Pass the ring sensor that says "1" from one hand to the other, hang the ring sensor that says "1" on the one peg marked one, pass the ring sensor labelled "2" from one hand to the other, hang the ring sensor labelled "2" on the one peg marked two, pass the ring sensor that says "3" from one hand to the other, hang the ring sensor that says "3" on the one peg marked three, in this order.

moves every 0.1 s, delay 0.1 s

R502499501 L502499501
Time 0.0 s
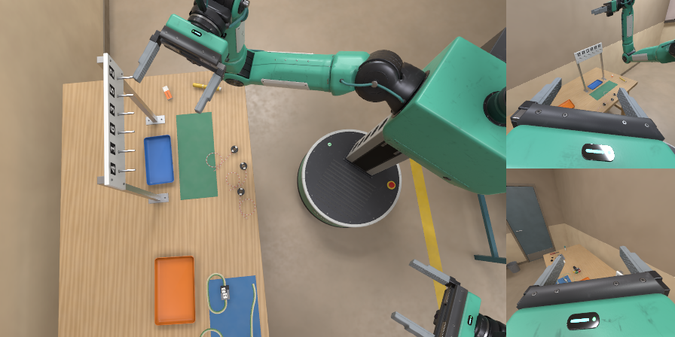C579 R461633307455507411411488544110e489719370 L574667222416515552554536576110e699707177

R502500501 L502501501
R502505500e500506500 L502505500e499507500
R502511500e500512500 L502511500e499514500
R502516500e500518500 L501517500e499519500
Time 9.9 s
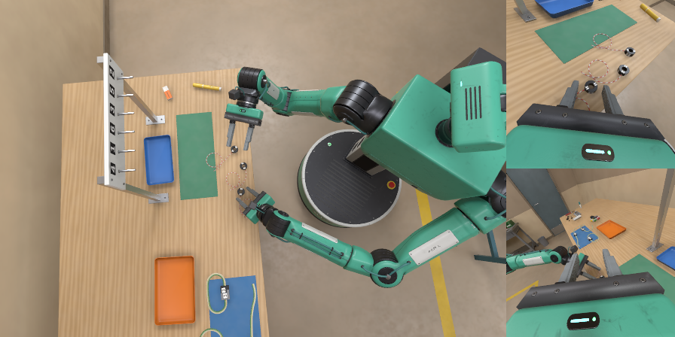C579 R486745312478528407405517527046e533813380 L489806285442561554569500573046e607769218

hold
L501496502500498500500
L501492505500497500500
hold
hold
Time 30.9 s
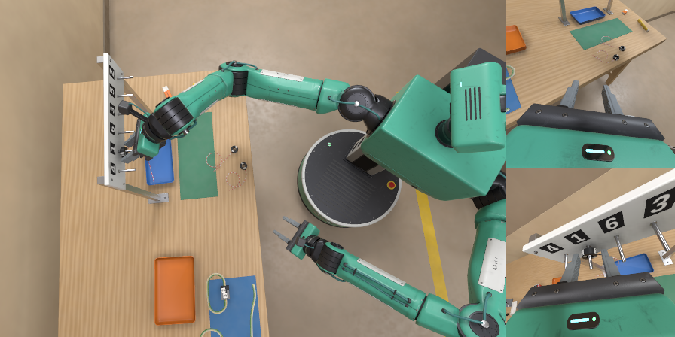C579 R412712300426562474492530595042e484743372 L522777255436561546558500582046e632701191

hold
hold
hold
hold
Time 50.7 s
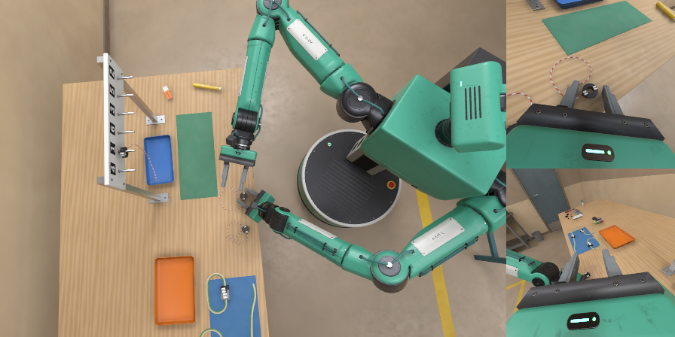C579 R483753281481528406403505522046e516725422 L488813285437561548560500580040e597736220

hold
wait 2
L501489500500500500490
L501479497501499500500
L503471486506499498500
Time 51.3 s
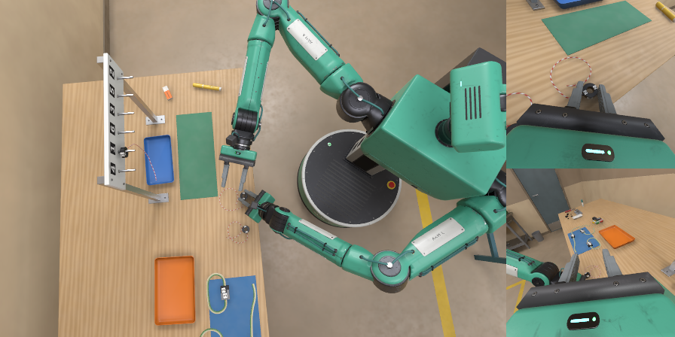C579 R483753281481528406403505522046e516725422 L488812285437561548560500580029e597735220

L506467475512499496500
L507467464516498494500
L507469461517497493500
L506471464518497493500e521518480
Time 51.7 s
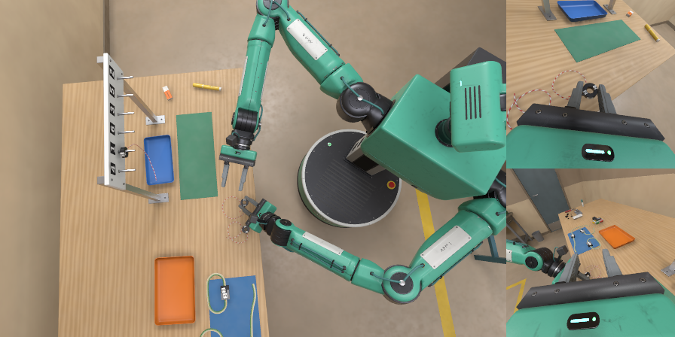C579 R483753281481528406403505522046e516725422 L490799275439558555558484580029e605738209

L504470470518498493500
L501469477517498493500
R501500500 L498467484517497493500
R502505502499500499500 L494466492518497493500
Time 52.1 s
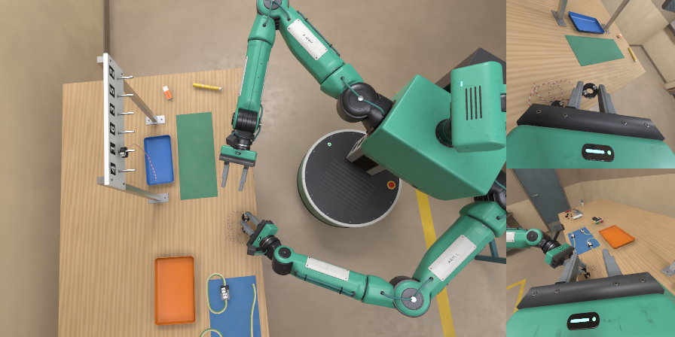C579 R483753281480528406403505522046e516724422 L491786261443548566551458575029e612743202

R503512504498501498500 L491464500518497493500e493509509
R503517506497501496500 L488464509517497493500
R503517508497500495500 L486463515517498494500
R501506506497500495500 L487466517516498495500
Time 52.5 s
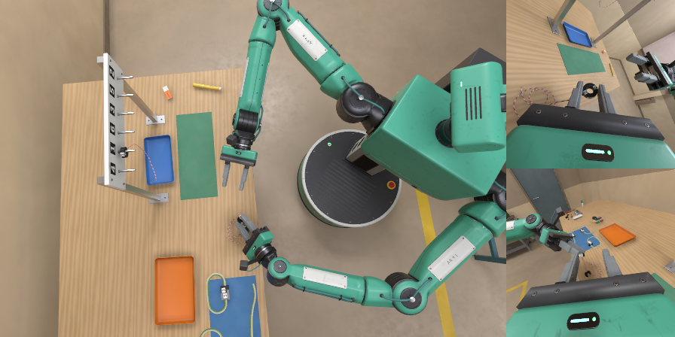C579 R483758282481526405403509522046e517726423 L487771260445536575542434563029e610745205

R499490502497501496500 L488469515514497495500
R499484497498500497500 L489471514513497495500
R499488491499500498500 L489472514513498495500e488501517
R499494487 L490475513511498496500e487504517
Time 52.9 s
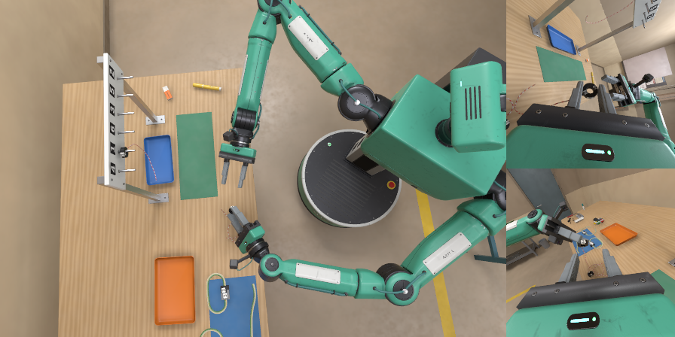C579 R482757283482523404404516522046e517716422 L481758267445524580534419548029e604744211

R498496488 L492480510509499497500e490501514
R499498491 L496486507506499498500e493498509
L500492503e496500505
Le496502504
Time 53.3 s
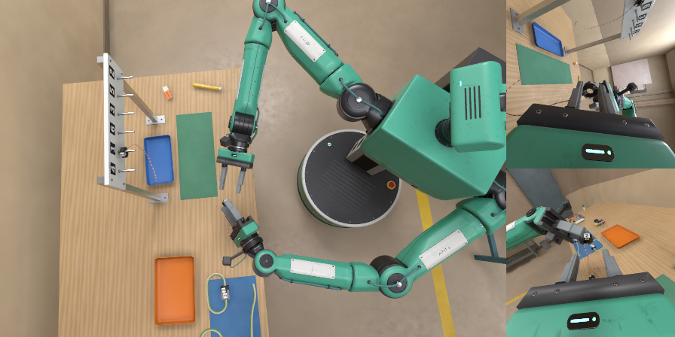C579 R481756279482523404404517522046e513724420 L477750271445516582528412537029e601744216

hold
hold
hold
hold
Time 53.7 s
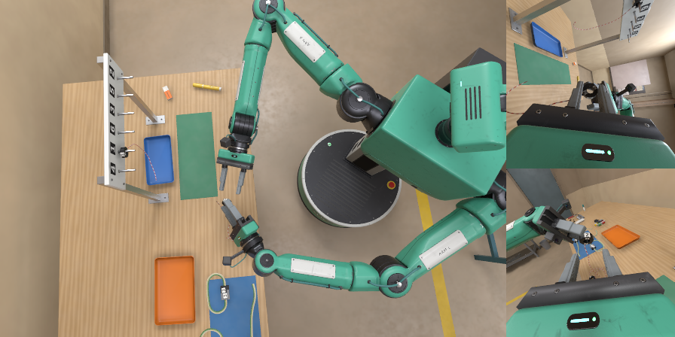C579 R481755278482523404404517522046e513725420 L477749271444516582528411537029e600745216

hold
hold
hold
hold
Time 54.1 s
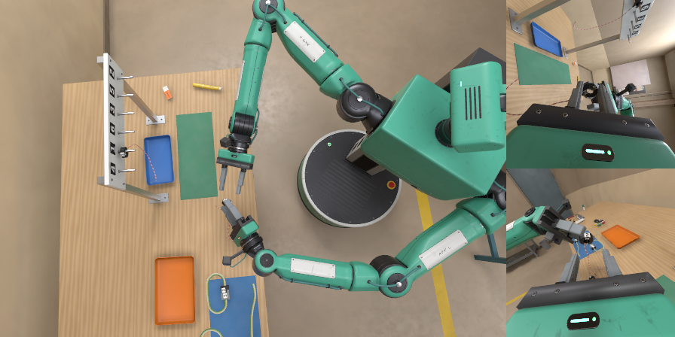C579 R481755278482523404404517522046e513725420 L477749271444516582528411537029e600745216

L502499500
hold
hold
L502499501
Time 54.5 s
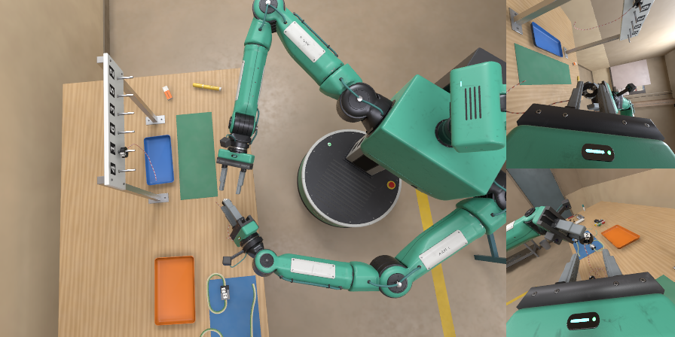C579 R481755278482523404404517522046e513725420 L477749271444516582528411537029e601745216

hold
hold
R502499496
R502499491
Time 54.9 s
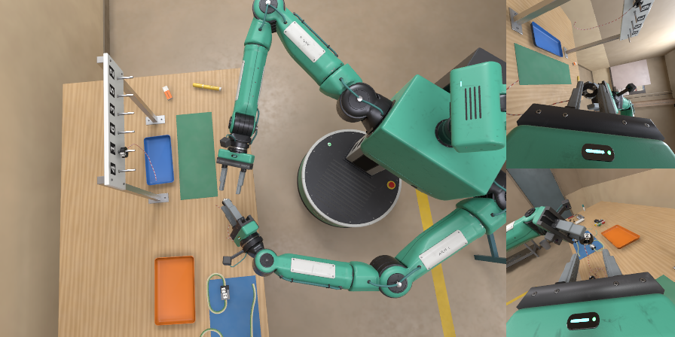C579 R481755278482523404404517522046e513725420 L477749271444516582528411537029e601745216

R501498486
R501497483
R501496485
R500494488
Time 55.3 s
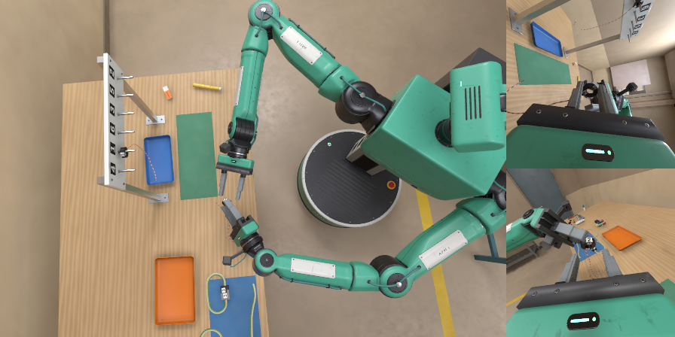C579 R481755273482524404404517522046e509731417 L477749271444516582528411537029e601745216

R499495492
R500496494
hold
R501498499
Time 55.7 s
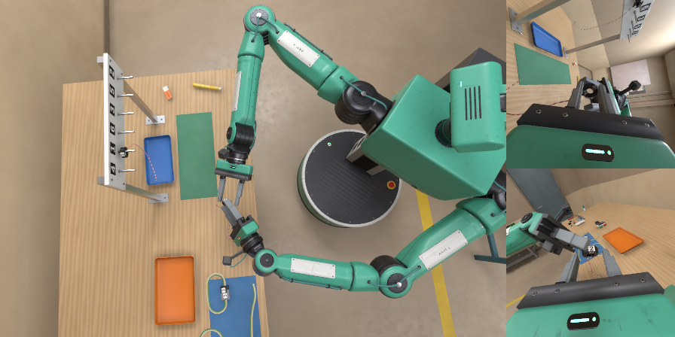C579 R480754269482524404404517522046e506732413 L477749271444516582528411537029e601745216

hold
R502499500500500500476
hold
hold
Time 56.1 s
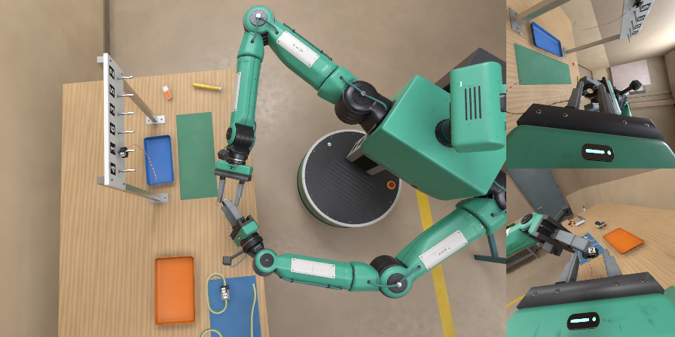C579 R480753268482524404404517522046e506732413 L477749271444516582528411537029e601745216

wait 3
R502499500500500500490
hold
hold
L502499500500500500513
hold
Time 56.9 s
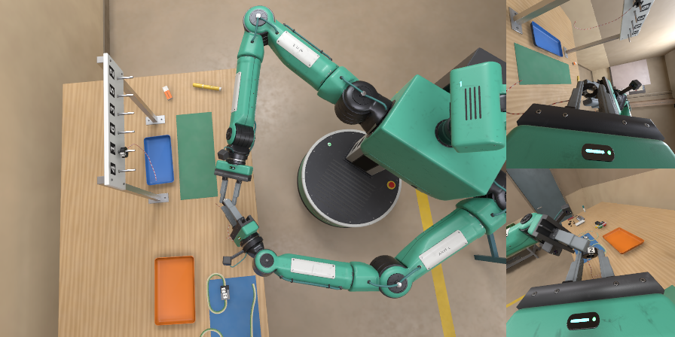C579 R480754268482524405404517522029e506732413 L477749271445516582528411537029e601745216

hold
hold
R502500503 L502497498
R503502507 L502495492
R498498516501504499500 L504497486498500501500
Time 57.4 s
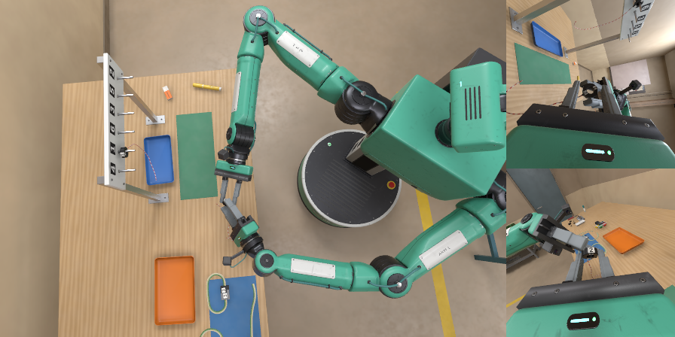C579 R480754269482524405404517522029e506732413 L477749271445516582528411537042e601745215

R487488529503510498500 L508504483494500502500
R479481538505514497500e524502522 L511512485490500503500
R476478540506515496500 L512518489487500504500
R474477540505516496500 L511522492486500505504
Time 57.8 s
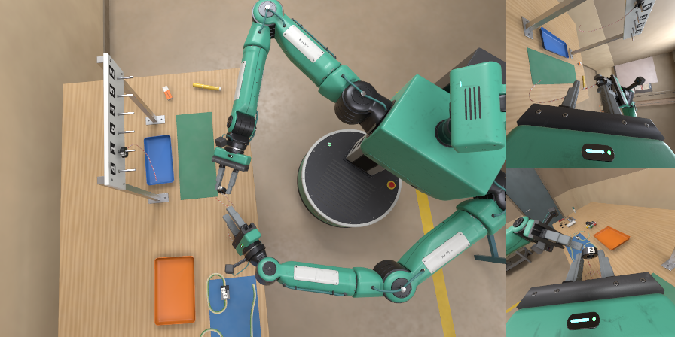C579 R474750280471528409408519535029e514732421 L479751264444521580531415544042e603744212

R473478541506517496500 L511524492486500505500
R473478541506517496500 L511524493485500504500e510495489
R474477542506517496500 L512524493485500504500
R475477542506517496500 L512523492485500504500
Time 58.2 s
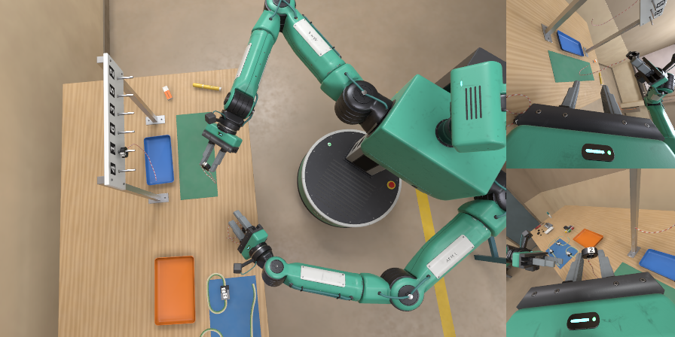C579 R462741297452538421421520558029e522733427 L483762261442534574536429560042e608743206

R475477541506516497500 L512523493485500505500
R474478542506516497500e501499500 L511523492485500505500
R475478543506517496500e498500499 L511523492485500504500
R475477542505517496500e495499497 L511523492485500504500
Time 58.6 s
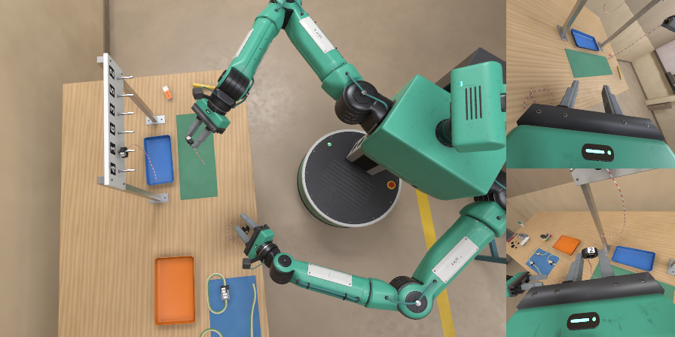C579 R451732315437548438438518577029e525732430 L487772258439545565540447574046e613741201

R476477542506517496500 L511522493485500505500
R476477542506517497500 L511522492485500505500
R476477542506517497500 L512522492485500504500
R476477542506516496500 L511522492486500504500
